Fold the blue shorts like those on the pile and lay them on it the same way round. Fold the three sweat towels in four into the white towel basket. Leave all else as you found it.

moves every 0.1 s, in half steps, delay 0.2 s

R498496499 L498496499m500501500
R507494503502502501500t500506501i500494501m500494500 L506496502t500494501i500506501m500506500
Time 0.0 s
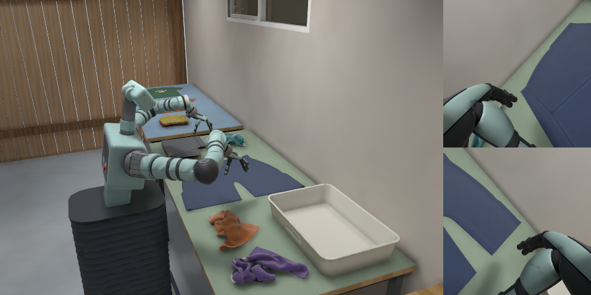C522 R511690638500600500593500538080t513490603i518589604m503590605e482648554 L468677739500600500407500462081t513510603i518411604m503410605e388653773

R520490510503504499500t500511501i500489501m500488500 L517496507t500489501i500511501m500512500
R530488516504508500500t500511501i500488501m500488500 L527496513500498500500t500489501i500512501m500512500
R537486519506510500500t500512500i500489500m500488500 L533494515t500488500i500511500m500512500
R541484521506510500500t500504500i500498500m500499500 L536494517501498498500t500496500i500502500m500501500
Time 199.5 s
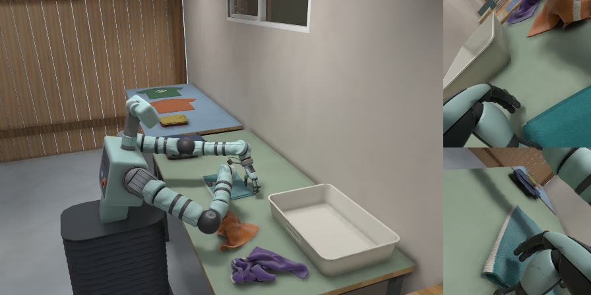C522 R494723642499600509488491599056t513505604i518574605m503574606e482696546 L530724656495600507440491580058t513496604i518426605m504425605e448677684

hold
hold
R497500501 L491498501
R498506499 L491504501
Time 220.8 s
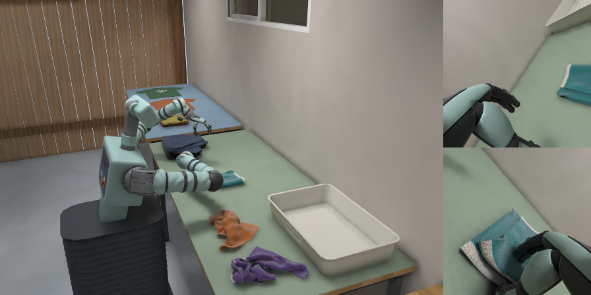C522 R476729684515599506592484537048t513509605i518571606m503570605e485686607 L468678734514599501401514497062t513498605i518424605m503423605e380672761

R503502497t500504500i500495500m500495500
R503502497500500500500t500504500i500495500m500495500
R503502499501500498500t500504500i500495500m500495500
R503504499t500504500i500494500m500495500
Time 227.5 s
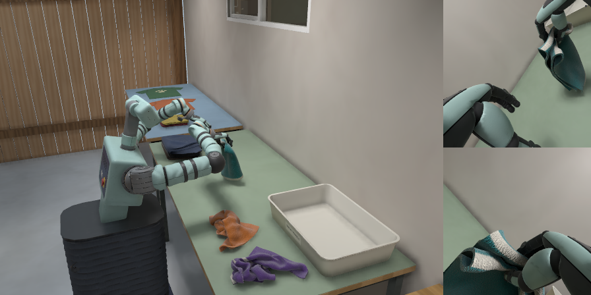C522 R502681692536592514585461535007t513531604i520551606m503552606e488664607 L468678734514599501401514497062t513498605i518424605m503423605e380672761

R530458490502500494500e502480490
R532456485502500494500
R535456478502500494500
R537456474502500494500
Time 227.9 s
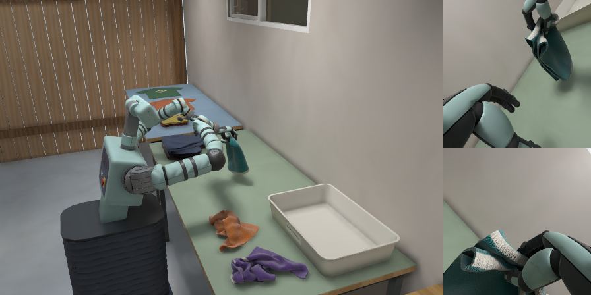C522 R509673692539591516584458534007t513531604i520551606m503552606e488660605 L468678734514599501401514497062t513498605i518424605m503423605e380672761

R540456471502500494500
R541458469502500494500
R540464465502500494500
R541468463502500494500
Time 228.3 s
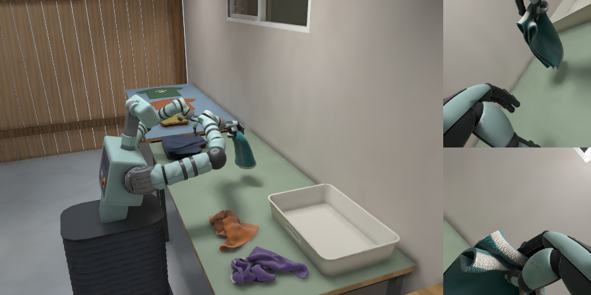C522 R518663687542589517583454533007t513531604i520551606m503552606e489656600 L468678734514599501401514497062t513498605i518424605m503423605e380672761

R542472465503500493500
R542476465
R540480465502500494500
R538482466502500494500
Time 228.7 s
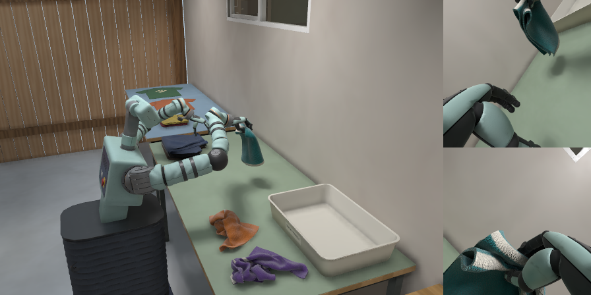C522 R527657680546587519581451533007t513532604i520551606m503552606e491655593 L468678734514599501401514497062t513498605i518424605m503423605e380672761

R538484466502500494500
R540484465502500494500e502498473
R538486464502500494500
R537486463502500494500
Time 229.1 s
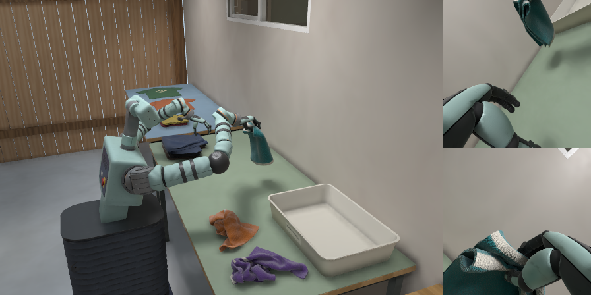C522 R537653673549585520579448532007t513532604i520551606m503552606e492655587 L468678734514599501401514497062t513498605i518424605m503423605e380672761

R537488463
R538488464502498496500
R537488463502498494500
R535488462504500495500
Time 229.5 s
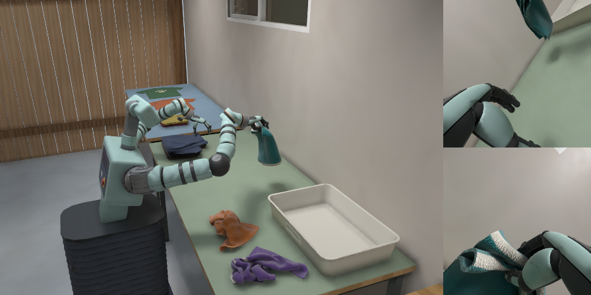C522 R546651666551584521577445532007t513532604i520551606m503552606e492655581 L468678734514599501401514497062t513498605i518424605m503423605e380672761

R532490463504500495500
R532492463502500494500
R531492465
R531494467502500496500
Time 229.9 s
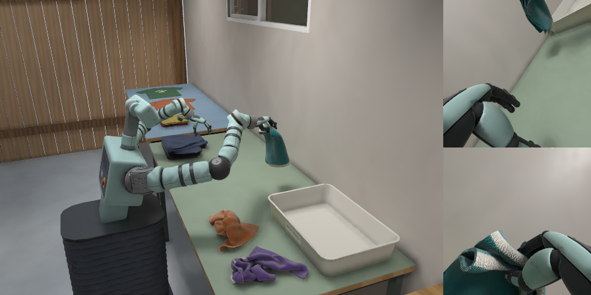C522 R555649658553582523575442531007t513532604i520551606m503552606e492656575 L468678734514599501401514497062t513498605i518424605m503423605e380672761

R528494468502500496500
R526494467502500496500
R524494469502500496500
R522496472502500496500
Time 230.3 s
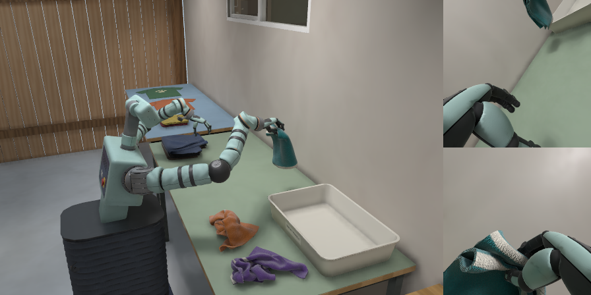C522 R562648652555580523574440531007t513532604i520551606m503552606e492657571 L468678734514599501401514497062t513498605i518424605m503423605e380672761

R521496474502500496500e499498491
R518496477502500496500
R508496486
hold
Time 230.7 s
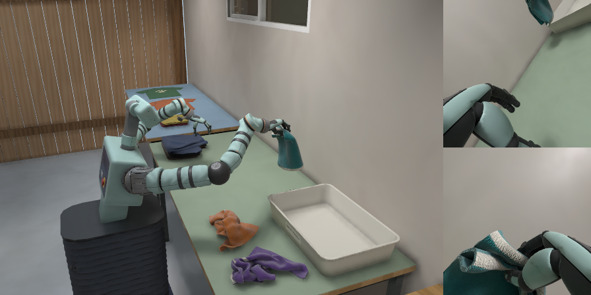C522 R568648646556579524573439530007t513532604i520551606m503552606e492657568 L468678734514599501401514497062t513498605i518424605m503423605e380672761

hold
hold
hold
hold
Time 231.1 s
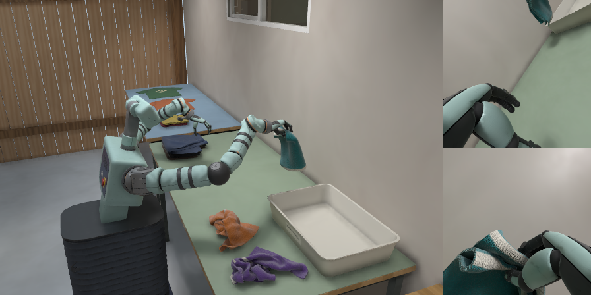C522 R570648644557579524572438530007t513532604i520551606m503552606e492657567 L468678734514599501401514497062t513498605i518424605m503423605e380672761

hold
hold
hold
hold
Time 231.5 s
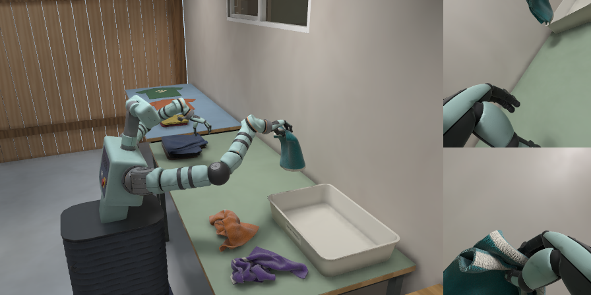C522 R570648644557579524572438530007t513532604i520551606m503552606e492657567 L468678734514599501401514497062t513498605i518424605m503423605e380672761

hold
hold
hold
hold
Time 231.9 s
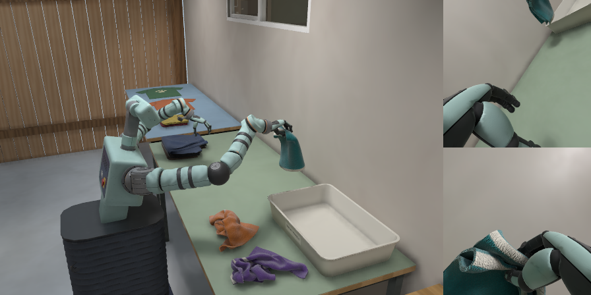C522 R570648644557579524572438530007t513532604i520551606m503552606e492657567 L468678734514599501401514497062t513498605i518424605m503423605e380672761

hold
hold
hold
hold
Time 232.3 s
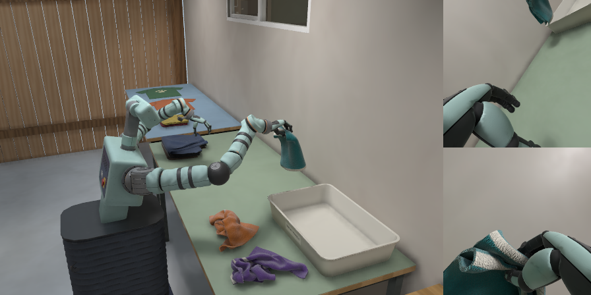C522 R570648644557579524572438530007t513532604i520551606m503552606e492657567 L468678734514599501401514497062t513498605i518424605m503423605e380672761

hold
hold
hold
hold
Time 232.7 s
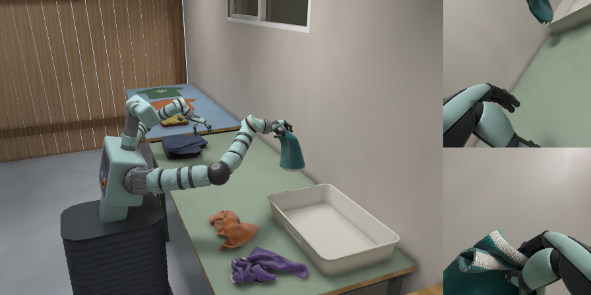C522 R570648644557579524572438530007t513532604i520551606m503552606e492657567 L468678734514599501401514497062t513498605i518424605m503423605e380672761

hold
hold
hold
hold
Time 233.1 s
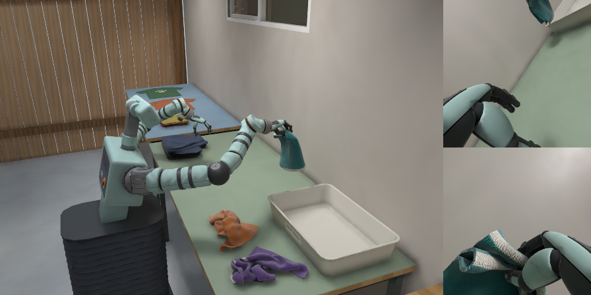C522 R570648644557579524572438530007t513532604i520551606m503552606e492657567 L468678734514599501401514497062t513498605i518424605m503423605e380672761

B500496500
B500488500
B501479500
B501470500
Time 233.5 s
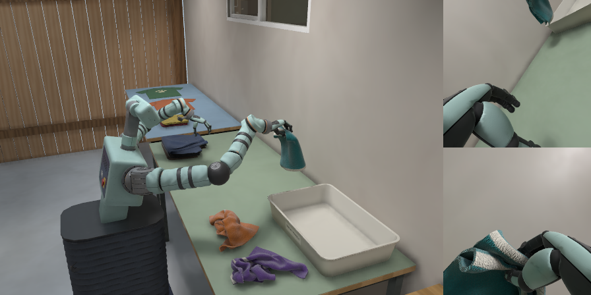C522 R570648644557579524572438530007t513532604i520551606m503552606e492657567 L468678734514599501401514497062t513498605i518424605m503423605e380672760

B501461500
B501453499
B501447499
B502442500
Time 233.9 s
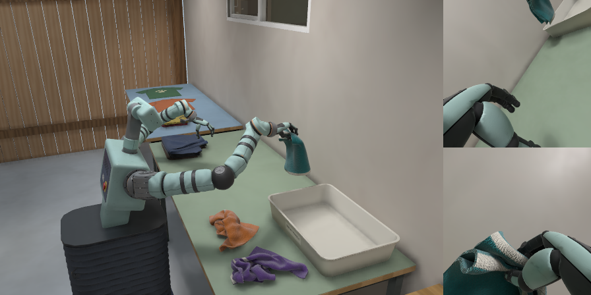C522 R575648632557579524572438530007t513532604i520551606m503552606e498657555 L473678722514599501401514497062t513498605i518424605m503423605e386672749

B502438500
B502435499
B502434499
B502434500
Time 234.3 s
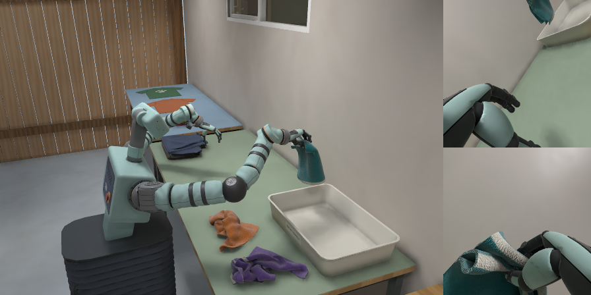C522 R586648609557579524572438530007t513532604i520551606m503552606e508657531 L484678698514599501401514497062t513498605i518424605m503423605e396672725

B501435500
B501437499
B502441499
B502447500
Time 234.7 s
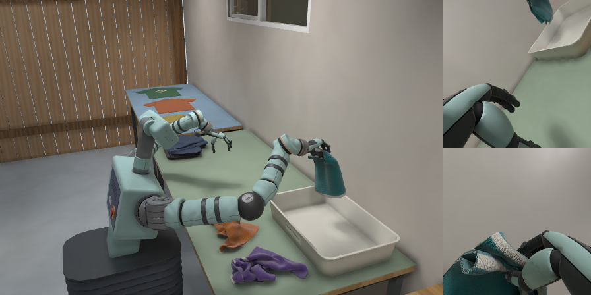C522 R598648581557579524573438530007t513532604i520551606m503552606e520657504 L496678671514599501401514497062t513498605i518424605m503423605e408672698

B501454500
B501461499
B501469499
B500479500
